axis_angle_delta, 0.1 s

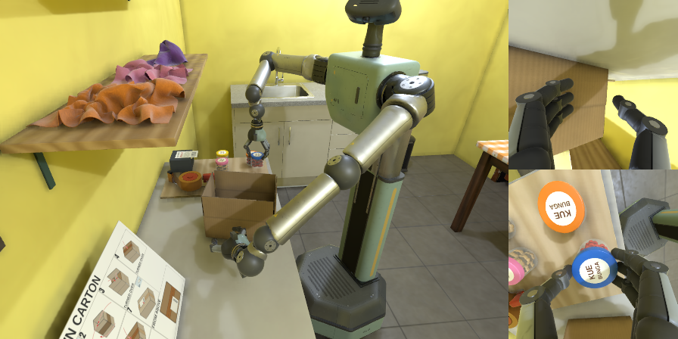R 360 -349 113, 1 1 -100, -85 53 0, 61, tips 0 -38 145, 23 35 146, 0 41 146, -23 34 146. L 683 134 76, 4 -91 -42, 100 4 0, 59, tips 0 39 145, 23 -38 147, 0 -38 147, -23 -38 147. Base. Camera 870 863 786, -33 -80 -50, -92 38 -1

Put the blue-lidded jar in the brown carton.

right position: 3.3 0.1 4.0; rotation: -0.61 0.79 -0.12 0.2; gripper: 4.6; thumb: 0.0 1.5 -0.3; index: 0.0 -0.7 -0.1; middle: 0.0 -1.5 -0.2; ring: 0.0 -0.6 -0.1
left position: -0.1 0.0 0.1; gripper: 6.0; thumb: 0.0 0.0 0.0; index: 0.0 0.0 0.0; middle: 0.0 0.0 0.0; ring: 0.0 0.0 0.0
base: 0.0 0.0 0.0
